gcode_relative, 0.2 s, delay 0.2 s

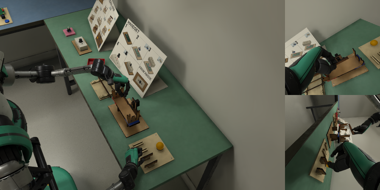R 535 -297 64, 74 9 -66, 1 99 15, 7, tips 15 31 124, 15 63 125, 7 43 74, -10 40 66, -21 39 60. L 591 -2 193, 0 -17 -98, -100 1 0, 0, tips 15 -40 124, 24 -54 126, 7 -54 125, -10 -42 56, -22 -42 51. Base. Camera 183 -857 1266, 35 56 -75, 87 -49 4

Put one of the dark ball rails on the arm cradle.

T1 G91 G1 X0.0 Y0.0 Z0.0 A0.0 B0.0 C0.0 S7.6
T2 G91 G1 X1.8 Y-10.4 Z-2.0
